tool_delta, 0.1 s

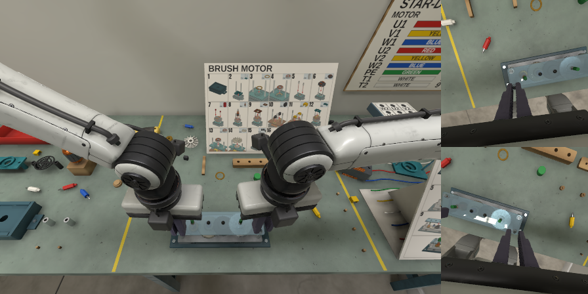R 94 436 154, 0 100 1, 99 0 16, 18. L -97 455 153, 0 100 0, 100 0 -4, 8. Base. Head 0 48. Camera 530, 0 74 67, 100 0 0

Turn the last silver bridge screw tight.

R504501499500499441500 L501501504500500559493
